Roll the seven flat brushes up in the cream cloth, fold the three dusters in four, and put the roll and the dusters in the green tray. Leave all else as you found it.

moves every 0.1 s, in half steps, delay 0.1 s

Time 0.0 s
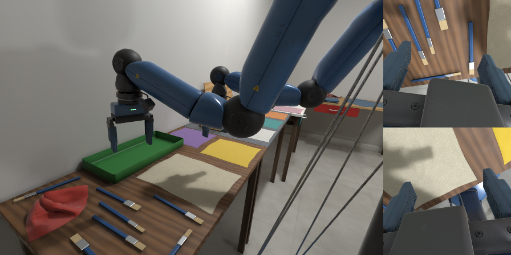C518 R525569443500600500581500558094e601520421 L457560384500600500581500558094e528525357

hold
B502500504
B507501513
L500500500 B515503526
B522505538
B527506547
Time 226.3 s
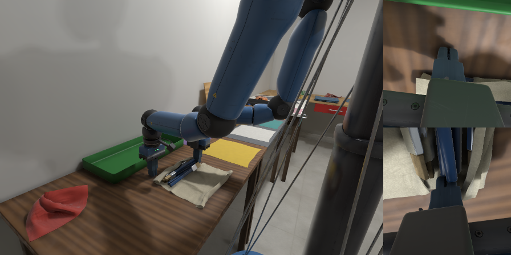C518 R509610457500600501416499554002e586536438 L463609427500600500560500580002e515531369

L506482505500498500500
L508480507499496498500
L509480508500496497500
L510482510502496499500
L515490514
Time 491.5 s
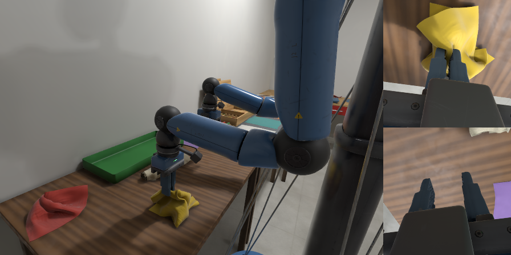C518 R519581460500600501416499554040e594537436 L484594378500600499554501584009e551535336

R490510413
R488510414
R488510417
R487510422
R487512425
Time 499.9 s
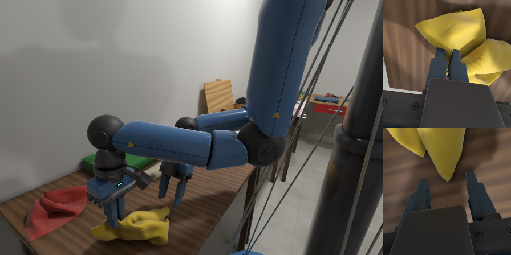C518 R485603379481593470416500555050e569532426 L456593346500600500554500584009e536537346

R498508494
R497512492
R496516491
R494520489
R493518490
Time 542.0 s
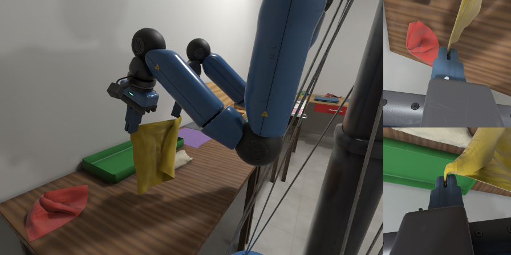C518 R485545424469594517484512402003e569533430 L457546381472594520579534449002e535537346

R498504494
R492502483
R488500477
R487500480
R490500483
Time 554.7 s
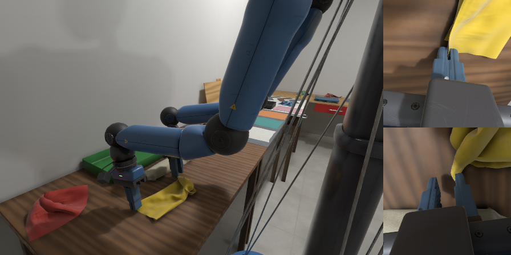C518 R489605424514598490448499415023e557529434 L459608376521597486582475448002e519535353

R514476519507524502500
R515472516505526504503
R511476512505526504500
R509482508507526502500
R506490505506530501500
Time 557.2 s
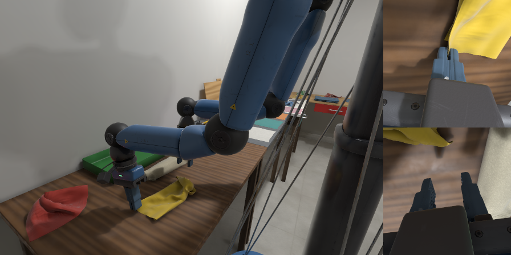C518 R495597429500600500413500550038e575534435 L459608376521597486582475448002e519535353

R500500500500504500500
hold
R500498500500500500503
hold
hold
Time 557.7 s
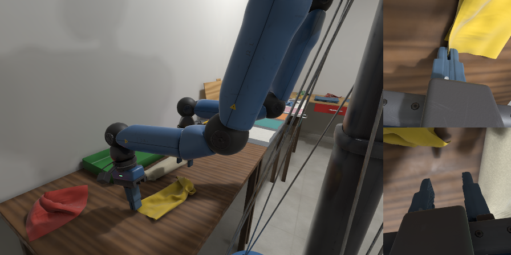C518 R495597429500600500414500552041e575534435 L459608376521597486582475448002e519535353

hold
R501504494500500500504
R499508488500500500509
R497510480
R495512474500500500514
R496514471
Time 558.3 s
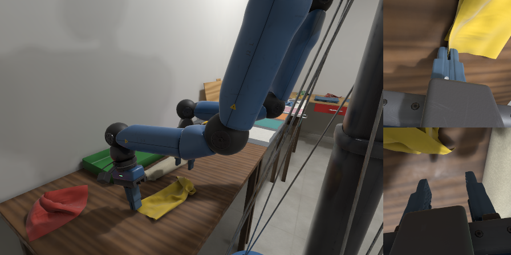C518 R495599425500600500414500552055e574534434 L459608376521597486582475448002e519535353

R496514471500500500505
R496512478
R496506485
R500502493 L500500500
R500500497
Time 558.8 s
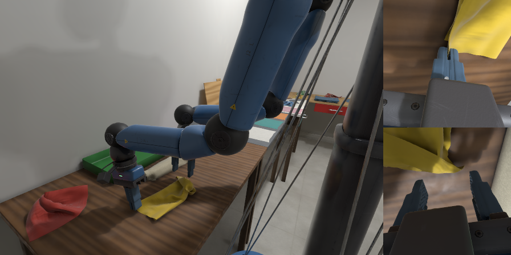C518 R494602420500600500414500552060e572534432 L459608376521597486582475448002e519535353

hold
R500500500
R500500500500500500493
R497500500500510500500
R494502499500520500487
R490504500500526500500
R486506501500532500493
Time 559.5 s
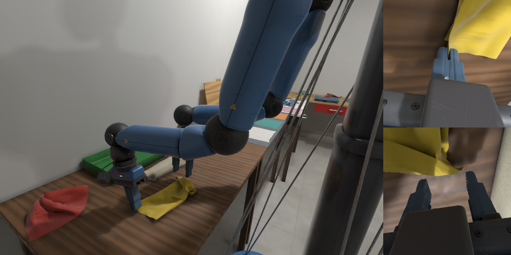C518 R493602419500600500420500560047e571533432 L459608376521597486582475448002e519535353

R483506500500534500500
R484508499500534500493
R487508500500530500500
R490508500500526500500
R493512500500518500500
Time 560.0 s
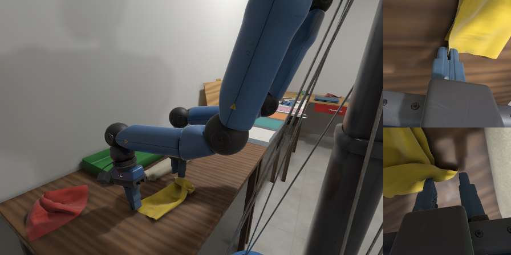C518 R489605419500600500442500581033e566532431 L459608376521597486582475448002e519535353

R496514501500512500500
R497516500500508500500
R497516500498506501500
R497514500498504501500
R500510500500504500500
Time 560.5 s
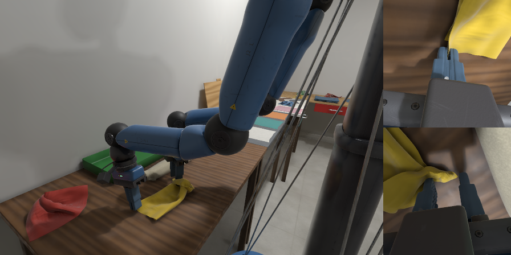C518 R488608419500600500450500586033e564531431 L459608376521597486582475448002e519535353

R500504500
R500502500
hold
hold
R500504500
R500506500
R502506499
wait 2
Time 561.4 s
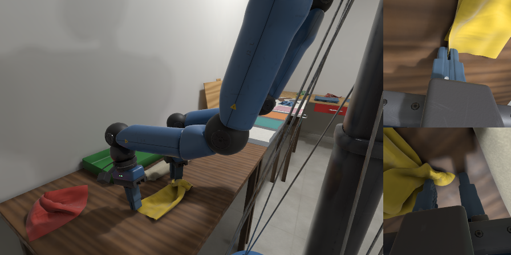C518 R487610419500600500451500587033e564531431 L460608376521597486582475448002e519535353

hold
R501506502502500499492
hold
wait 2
R501506502501500502492
hold
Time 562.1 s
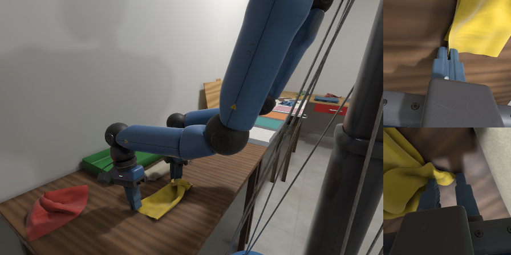C518 R487610419500600500451500587025e563531431 L460608376521597486582475448002e519535353

R501508502502500499497
hold
R502506503502500499494
hold
hold
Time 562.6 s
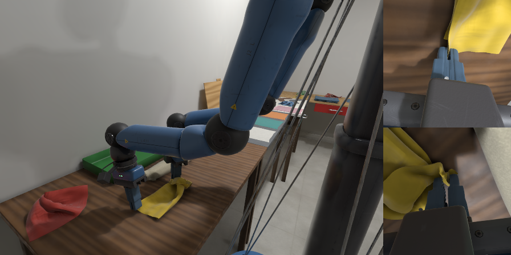C518 R487610419500600499451500587008e563531431 L460608376521597486582475448002e519535353

hold
R503508500503500500495
hold
R504506502
hold
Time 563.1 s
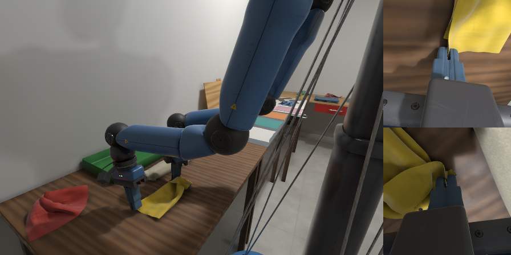C518 R487610419499600500451500587003e564531431 L460608376521597486582475448002e519535353

R501508502
hold
R504508502
hold
hold
hold
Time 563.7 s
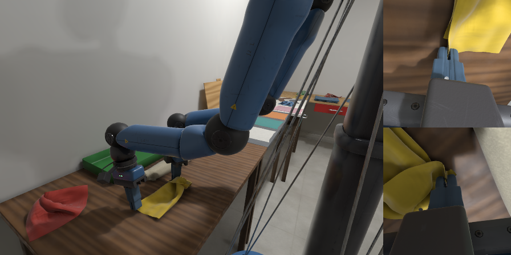C518 R487610419499600500451500587003e564531431 L460608376521597486582475448002e519535353

R504502502500498497500 L500496500
R504496502500494497500 L500490500502500503500
R503484500502492499500 L500482500504500505500
R503474500500490500500 L502476499504500505500
R503466500500490500500 L503472498502500506500
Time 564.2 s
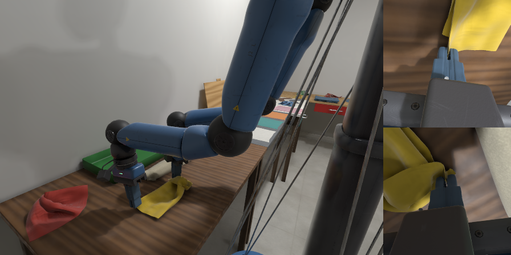C518 R488607419500600500446500584003e565531431 L459604376518598488582478448002e522535352

R503464500500490500500 L503470498502500506500
R502464499503490500500 L503470498505500506500
R502464499504490502500 L502468499506500508500
R503460500502488503500 L502464499507500510500
R503458500502488503500 L503460498507500510500
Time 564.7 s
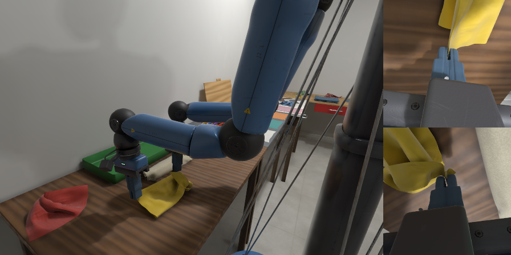C518 R488596419498600502438498578003e568532432 L460595376511599493584487447002e528536349

R503454500504490505500 L506456498506500511500
R504452499504490505500 L504454499506500511500
R504452499504488502500 L503454498507500510500
R504452499504488502500 L500454497507500510500
R503452500504490505500 L500454500507500512500
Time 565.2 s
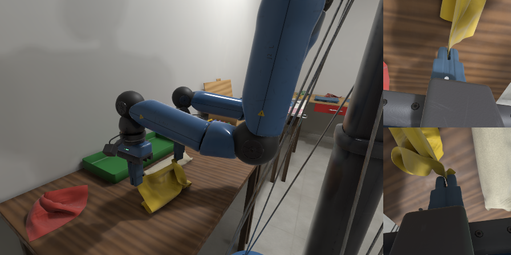C518 R489583419494600505430493571003e570533431 L461582375501600499584499446002e534537346

R501454502504490505500 L498454501507500512500
R500454503505490506500 L498454501508500511500
R498452504508490507500 L497454502508500511500
R498452504508492507500 L497454502507500512500
R495452504506492508500 L497452502507500512500
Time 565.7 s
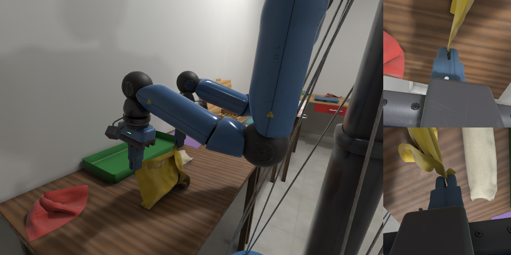C518 R489570420488599509425485564003e571533431 L460570376489599507584513447002e538537345

R495452504506492508500 L495452504507500512500
R496454505508492507500 L494454502507500510500
R495458506509492508500 L495458504507500510500
R494462505506494508500 L494462505506500511500
R494464505505494506500 L494464505504500509500
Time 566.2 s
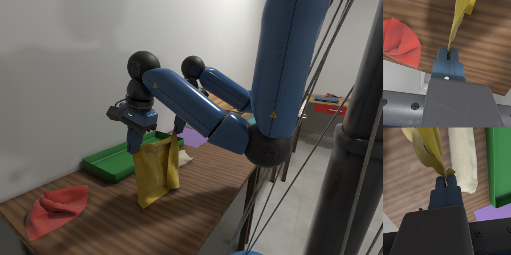C518 R488558421479597514422475558003e571533430 L459557377479597513582525448002e539537345

R494464505506496505500 L492464503505500506500
R495466506506496505500 L491466504505500506500
R493468508505496504500 L492468506504500505500
R492472509505498504500 L492470506504500505500
R492476506504498505500 L491476504504500505500
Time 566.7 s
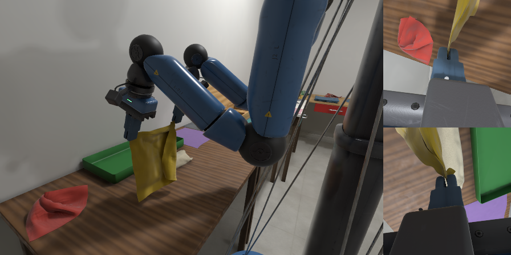C518 R486549423474595518421469553003e568532429 L457548378473595517580531449002e535537346

R495482504504496505500 L492482503502500506500
R495488504 L495486504
R498494501 L498492501501500502500
L500498500
hold
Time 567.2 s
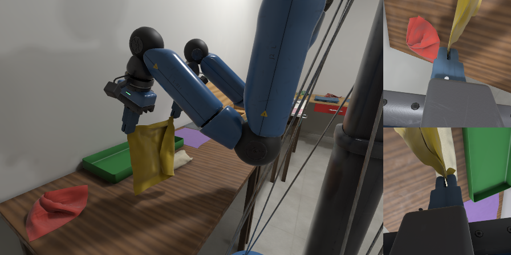C518 R485546424472594519421466551003e567532429 L456545379471594518579534449002e534537346

hold
R501498502 L500500500
hold
R500500500
hold
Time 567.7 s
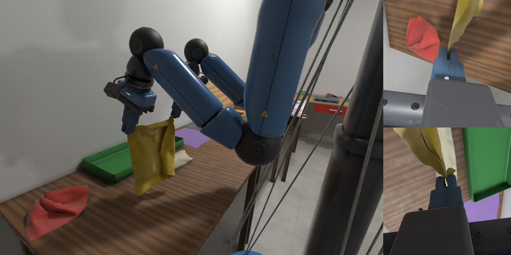C518 R485546424472594519421467551003e567532429 L456545379471594518579534449002e534537346

hold
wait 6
R501500502
R502500503
R505498506
R506498508
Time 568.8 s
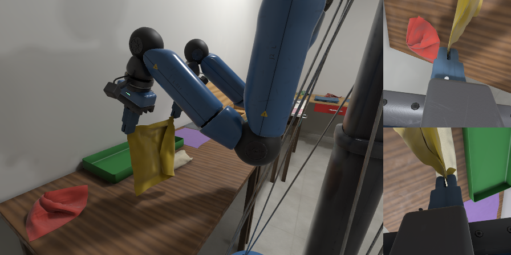C518 R485546424472594519421466551003e568532429 L456545379471594518579534449002e534537346

R506500511
R506500511
R500500500 L500500500
hold
hold
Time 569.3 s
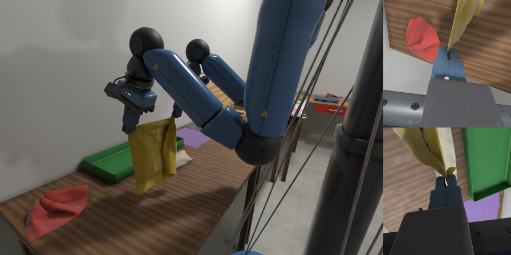C518 R486546425472594518421466551003e568532430 L456545379471594518579534449002e534537346

hold
hold
hold
hold
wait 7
R498498501501500502500 L498496501501500502500
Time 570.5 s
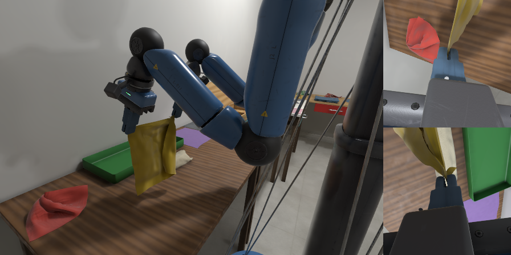C518 R486546425472594518421466551003e568532430 L456545379471594518579534449002e534537346

R490488503506498508500 L492490506505500506500
R473478508512498516500 L478482517509500516500
R429474535519500528500 L433476545517500530500
R394478562523500538500 L399476565523500538500
R423486547516500528500 L426486548516500525500
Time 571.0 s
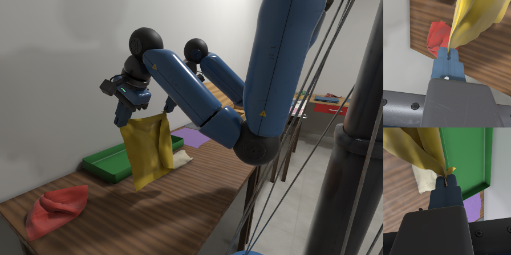C518 R475541430458586528427449546003e567532429 L446541386457586527572551453002e533536347

R484500512503500508500 L483500510505500506500
R575524454485500476500 L574524452486500478500
R639540412472500456500 L640540413472500456500
R610526433479500466500 L610526433479500466500
R531504482494500489500 L531504482494500489500
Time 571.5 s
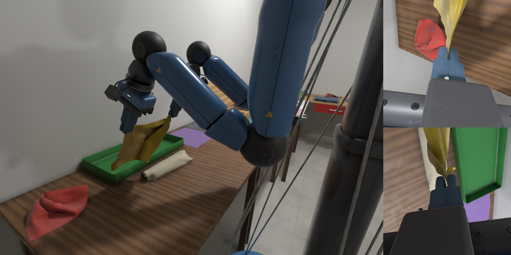C518 R488546422469593520422463550003e571533429 L459546378469593520578537450002e539537345

R425480546514500522500 L425480546513500520500
R357464589527500542500 L357464589527500542500
R391472568521500532500 L391472568521500534500
R472490519507500510500 L472490519507500512500
R566508458488500484500 L566508458488500481500
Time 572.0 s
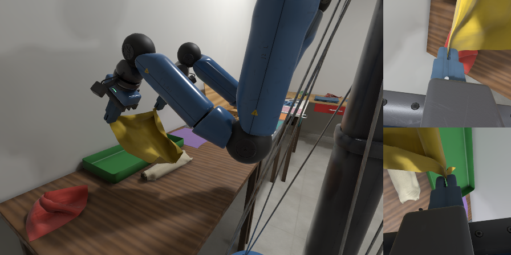C518 R467542435452582532431443544003e565531430 L438541390452582531569557456002e531536348

R624518422475500464500 L624518422477500462500
R595512444483500470500 L594512442481500472500
R533506480493500488500 L534506479
L500506500498500494500
hold
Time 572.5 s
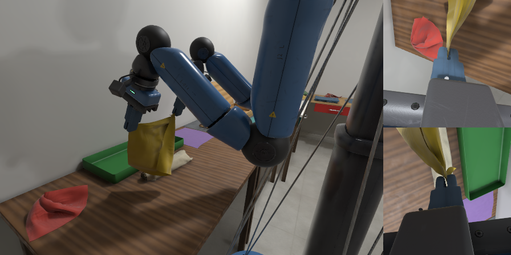C518 R486544423468592521422461550003e569533429 L457544379467592521578539450002e537537345

R497500502 L497502502499500498500
hold
L506496498
hold
hold
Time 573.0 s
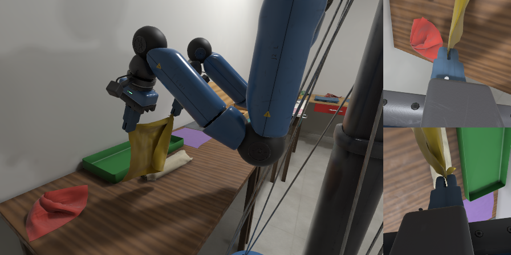C518 R485544424468592521422462550003e569533429 L456544379468593520578538450002e536537346

hold
hold
hold
hold
hold
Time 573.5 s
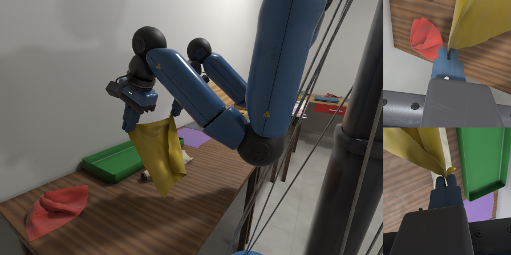C518 R485544424468592521422462550003e569533429 L456544379468593520578537450002e536537346

hold
R500500500
hold
hold
hold
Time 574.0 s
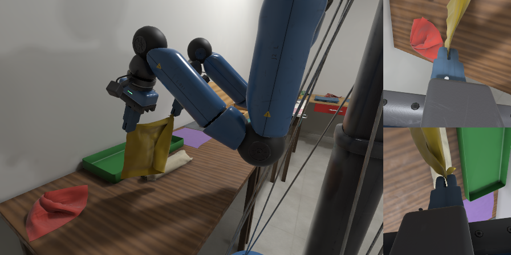C518 R485544424468592521422462550003e569533429 L456544379468593520578538450002e536537346

hold
hold
hold
hold
hold
